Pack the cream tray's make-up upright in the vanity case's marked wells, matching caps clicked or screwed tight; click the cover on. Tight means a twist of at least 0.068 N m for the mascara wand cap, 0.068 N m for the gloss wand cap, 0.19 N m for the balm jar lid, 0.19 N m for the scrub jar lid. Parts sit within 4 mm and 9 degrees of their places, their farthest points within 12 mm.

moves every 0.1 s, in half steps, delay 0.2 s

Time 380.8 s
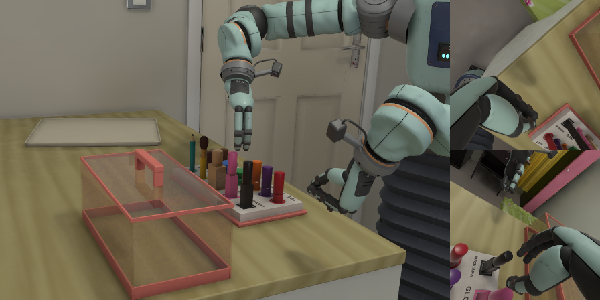C516 R515562489500600500504500400030t512518605i521560605m505560605e522513585 L543569445447525581484403519000t510467604i518462604m503458605e634545434

R498494507501462502500
R500492506500464500500
R500492506500464500500
R501494508501464502500
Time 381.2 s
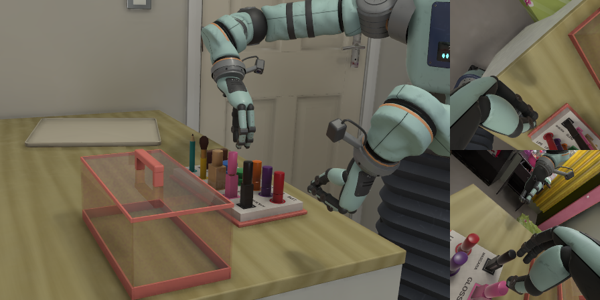C516 R514561491500600500532500405030t512518605i521560605m505560605e522514583 L543569445447525581484403519000t510467604i518462604m503458605e634545434

R500494506503464501500
R498494507502464499500
R498494507500464500500
R500494506500464500500
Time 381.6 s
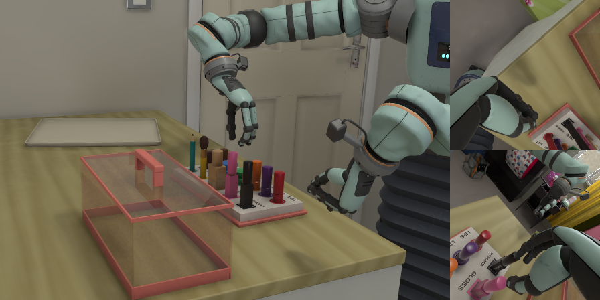C516 R513561492500600500557500418030t512518605i521560605m505560605e521516579 L543569445447525581484403519000t510467604i518462604m503458605e634545434

R500492506500464500500
R500492506501464502500
R498494507501464502500
R500494506502464499500
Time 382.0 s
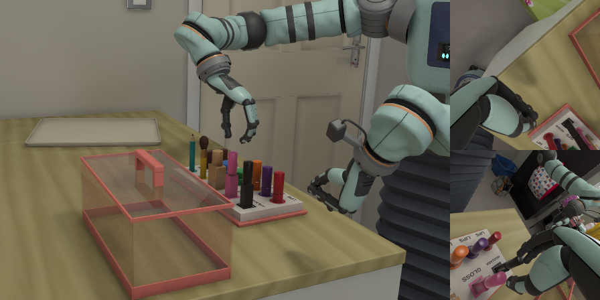C516 R513560494500600500577500437030t512518605i521560605m505560605e520516574 L543569445447525581484403519000t510467604i518462604m503458605e634545434

R500494506502464499500
R500494504501466502500 Li501498500
R500502504501474502500
R501510504500482500500
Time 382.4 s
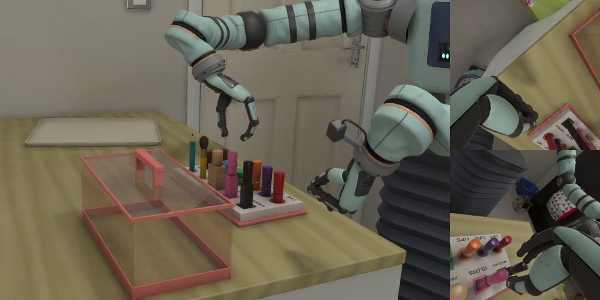C516 R512559495500600500592500460030t512518605i521560605m505560605e520516567 L543569444447525581484403519000t510467604i518462604m503458605e634545434

hold
hold
R504496500
hold
